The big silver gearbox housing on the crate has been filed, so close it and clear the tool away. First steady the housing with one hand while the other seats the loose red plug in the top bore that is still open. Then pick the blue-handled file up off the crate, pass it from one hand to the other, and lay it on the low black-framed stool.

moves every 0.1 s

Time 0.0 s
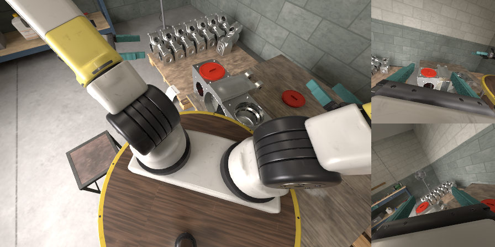C559 R614591343487507599596525510110e616499270 L453596404594514532532502405110e417512345

R500500499 L500499499500500500460
R505505503 L504502497500501501460
R513513509499500500500 L510506494500502502460
R521523516498501499500 L518510491500503504500
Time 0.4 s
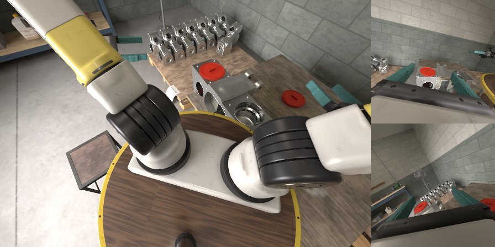C559 R618595346488508599596525510110e619501271 L456598403594516530530503405104e417512345

R528531521498501499500 L524513488499504506500
R532535524498501499500 L528516485499505507460
R533536525498502499500 L529518484499506507460
R533535525497502499500 L530518484499506507460
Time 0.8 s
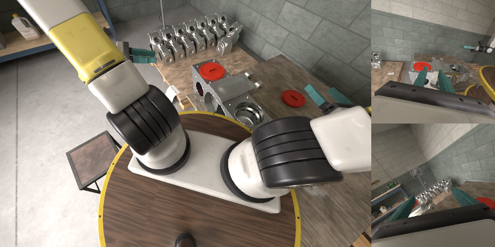C559 R631611357489511599597524508110e631515278 L468605397594526523522504403022e421509347

R532536525497502499500 L530518484499506508467
R532536525497502498500 L530518484499506508500
R533536525496502498500 L530518484499506507500
R532536525496502499500 L530518484499506507500
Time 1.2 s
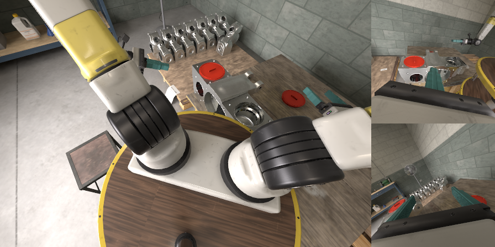C559 R644625367491515598597522506110e639529285 L480613391592535515514505401000e427507349

R531536526496502499500 L529518484499506508500
R531536526495503498500 L529518484500506508500
R531536526495503498500 L529518484499506508500
R531537527494503497500 L529518484499506508500
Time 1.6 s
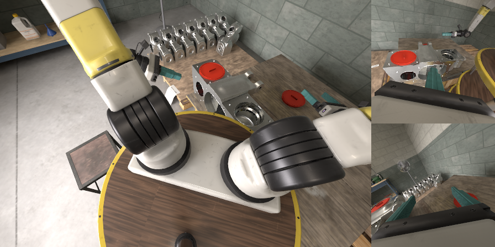C559 R659643381494522597598520502110e643543293 L495622383588547505503504400000e432506353

R531537528493503497500 L529518485499506507500
R529536528493503497500 L529518485499506507500
R529537528492504497500 L529518484499506508500
R528537529490505496500 L528518484499506508500
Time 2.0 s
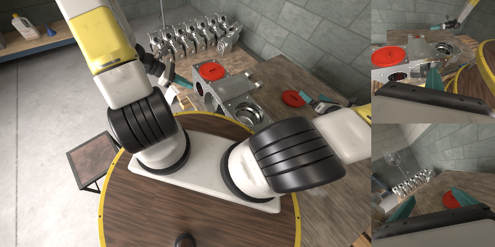C559 R672660394499533594599516496110e644556303 L508630377582557496494503400000e439507358

R526537531488506495500 L526517486499506507500
R524537531487506494500 L523515487500505506500
R522535530486506494500 L521512489500504505500
R520530526487506495500 L517510490499503504500
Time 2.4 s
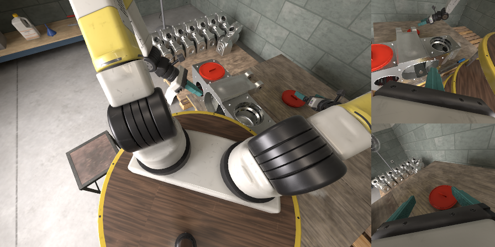C559 R682676408509550586599507486110e640567316 L519637372577564490486501401000e446509364

R516525522489505496500 L513508492499503504500
R512518516492504496500 L510506494500502503500
R508511510494503497500 L507504495
R505505504 L503502497500501501500
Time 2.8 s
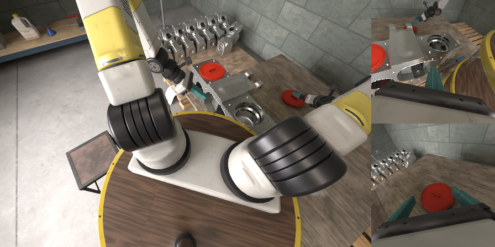C559 R687683414515558580598501481110e636573324 L523639370574566488484500401000e449510366

R501501502
hold
hold
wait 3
R499498498
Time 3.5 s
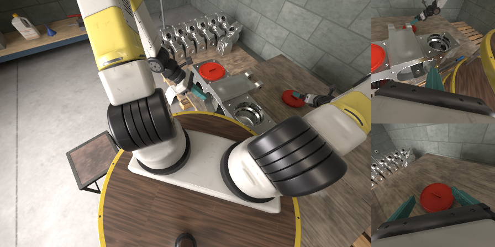C559 R687684414516559580598500481110e636574325 L523639369573567487483500401000e450510366

L499499498
hold
L499500499
hold
R499500500500500500460 L501499501500499500500
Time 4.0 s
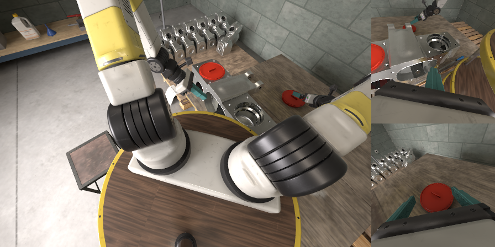C559 R687684414516558580598500481110e636574324 L523639369573567487483500401000e450510366

R500504504500501500460 L509498508500496501500
R501509509500501500460 L518497516500492502500
R503513514500501499500 L527496524500488503500
R504517517 L534495529500486504500
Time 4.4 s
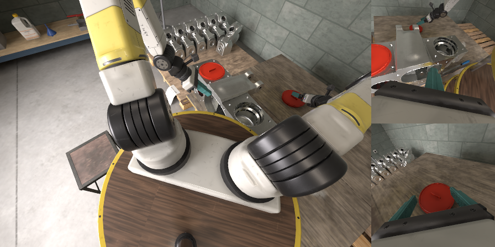C559 R688688418516559579598500480091e634580327 L530638376572569495495499400000e453509367

R504518518500502500472 L536495532500484504500
R504518516 L537495532500484504500
R503516514500502499500 L537495532500484504500
R502515511 L536496531500484504500
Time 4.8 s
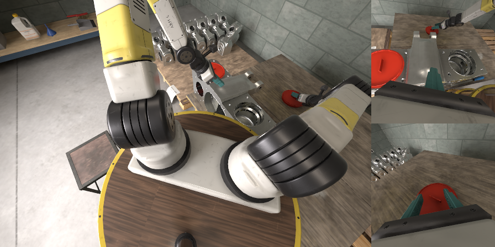C559 R690696425518559579597500478063e629594331 L547637390567573511518498402000e466507368

R502512507 L533500530500485504500
R500510504 L529506526501488503500
R500509502 L519516516501493502500
R499508502 L509522507501497501500
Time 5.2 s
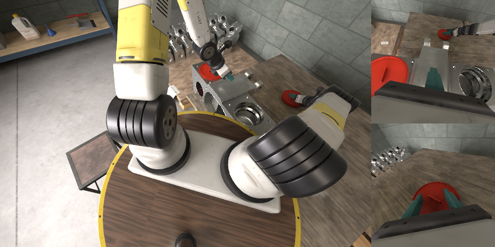C559 R691702428519559579597500477063e625606331 L559640401561577522534499406000e485508369

R499506501 L503519503
R499503500 L500514500
L499509500500499500500
L500506499e502508506
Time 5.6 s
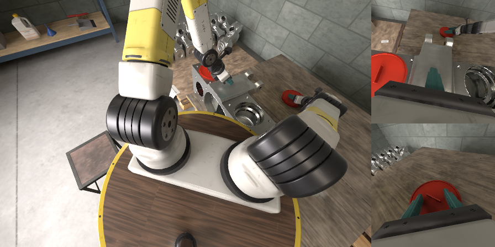C559 R691704429519559579597500477063e622612330 L560647402560577523535500406000e490512372

L500505499
hold
hold
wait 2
R498498499
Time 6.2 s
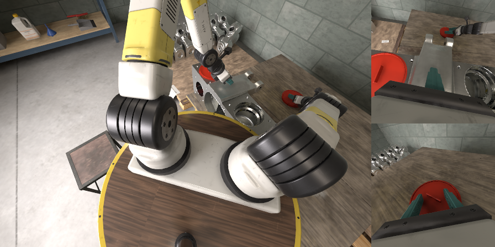C559 R691704429519559579597499477063e622612331 L561647402560576523536500407000e490513372

hold
hold
hold
R498498499500500500460
R498498499500500500460
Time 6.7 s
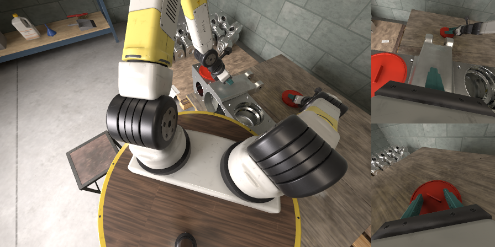C559 R691704429519559579597500477063e622612331 L561647402560576523536500407000e490513372

R498498499500500500460
R498498498500500500460
R499498498500500500460
hold
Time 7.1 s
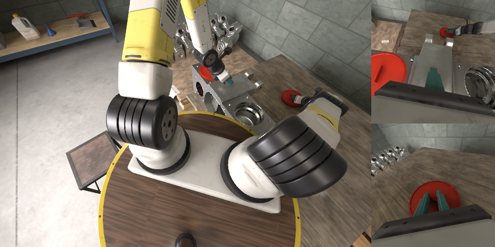C559 R691704429519559579597500477023e623611331 L561647402560576523536500407000e490513372

hold
hold
hold
hold
